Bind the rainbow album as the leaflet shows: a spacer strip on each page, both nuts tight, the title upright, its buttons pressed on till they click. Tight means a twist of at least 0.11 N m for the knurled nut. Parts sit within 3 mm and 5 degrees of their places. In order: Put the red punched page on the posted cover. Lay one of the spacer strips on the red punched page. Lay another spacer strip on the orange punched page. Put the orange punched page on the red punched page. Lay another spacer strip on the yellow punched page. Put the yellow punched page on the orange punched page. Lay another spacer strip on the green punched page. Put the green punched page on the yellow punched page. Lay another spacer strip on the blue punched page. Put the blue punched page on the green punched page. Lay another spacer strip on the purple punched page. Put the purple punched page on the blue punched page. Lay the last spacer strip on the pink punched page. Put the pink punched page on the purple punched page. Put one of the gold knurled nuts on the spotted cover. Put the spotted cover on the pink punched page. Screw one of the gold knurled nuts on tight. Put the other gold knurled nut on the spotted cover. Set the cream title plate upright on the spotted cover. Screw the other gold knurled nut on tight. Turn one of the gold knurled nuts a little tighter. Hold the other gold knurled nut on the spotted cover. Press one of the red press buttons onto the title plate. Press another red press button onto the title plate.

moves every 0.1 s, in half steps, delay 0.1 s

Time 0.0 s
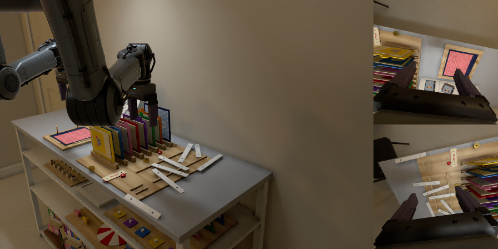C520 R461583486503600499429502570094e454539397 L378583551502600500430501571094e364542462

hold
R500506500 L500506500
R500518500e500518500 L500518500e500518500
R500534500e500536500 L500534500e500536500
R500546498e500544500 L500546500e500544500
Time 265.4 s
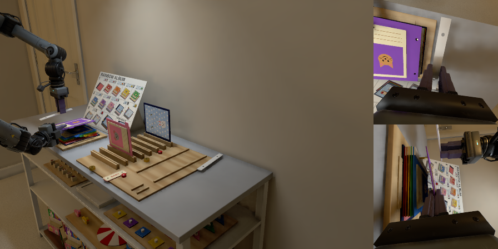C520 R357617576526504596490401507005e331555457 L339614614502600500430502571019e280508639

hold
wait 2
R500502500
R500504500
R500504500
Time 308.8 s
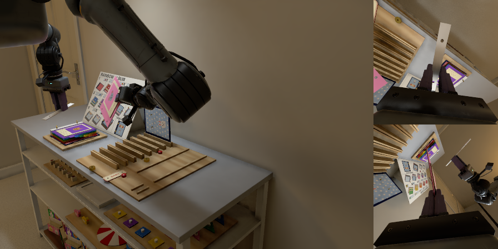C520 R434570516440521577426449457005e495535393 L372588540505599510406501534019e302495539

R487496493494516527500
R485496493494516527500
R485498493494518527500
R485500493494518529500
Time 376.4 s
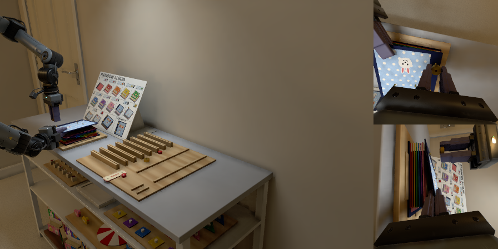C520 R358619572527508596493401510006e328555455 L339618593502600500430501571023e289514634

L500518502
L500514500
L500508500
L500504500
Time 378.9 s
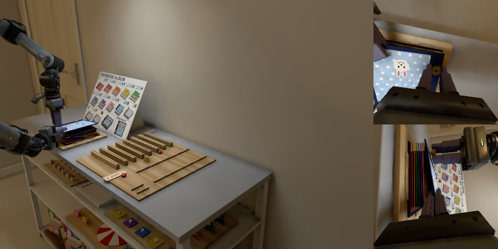C520 R358619572527508596493401510006e328555455 L340623594502600500430501571023e289516632

hold
L500502502
hold
L500502500
L500502500
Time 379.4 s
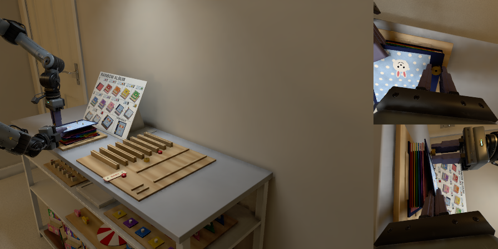C520 R358619572527508596493401510006e328555455 L340623594502600500430501571023e289516632

L500500500
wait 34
R500498500498500498514
R500496502498500496507
hold
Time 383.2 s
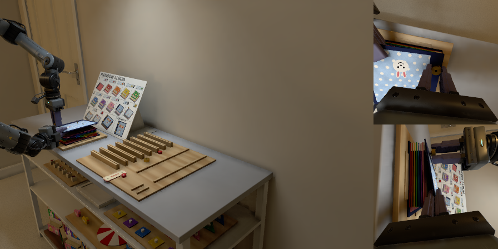C520 R358619573527509596492401511006e328555455 L340623594502600500430501571023e289516632

hold
hold
hold
hold
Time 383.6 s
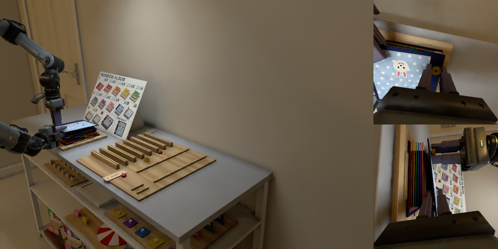C520 R358619573527508596491401511013e328555455 L340623594502600500430501571023e289516632

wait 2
R501500494
R505500488
R508500481
R512500481
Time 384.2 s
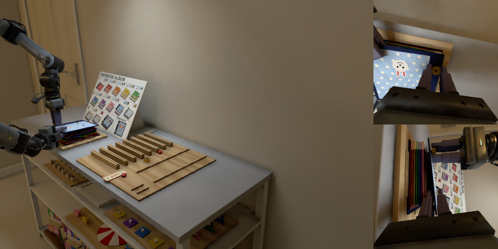C520 R359619570527508596491401511013e328555453 L340623594502600500430501571023e289516632

R512500481
R512500481
R512502479
R512500481
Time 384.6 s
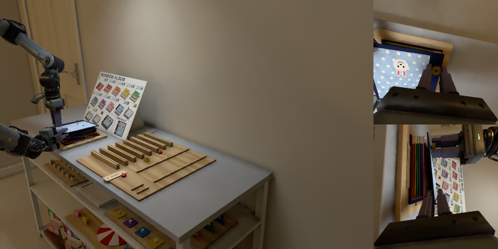C520 R362619566527508596491401511013e329554450 L340623594502600500430501571023e289516632

R512500481
R512500481
R512500479
R510500479500498500500
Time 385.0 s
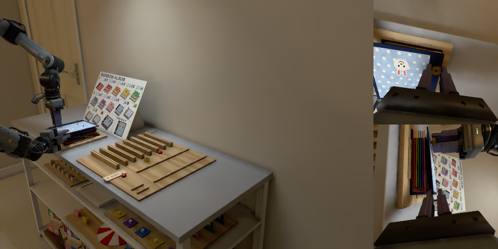C520 R365619561527508596491401511013e330553447 L340623594502600500430501571023e289516632

R508500481500494502500
R507498483500490502500
R505494484500486502500
R499492484500480504500
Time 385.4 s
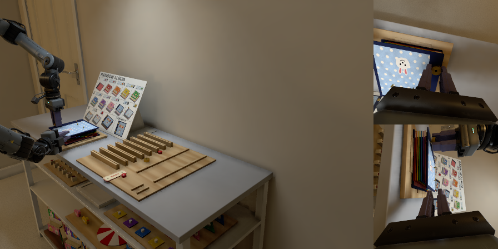C520 R366618557520509598492401511013e335552443 L340623594502600500430501571023e289516632

R497492484500476504500
R497494484502476504500
R495494484503476506500
R495494486500478504500
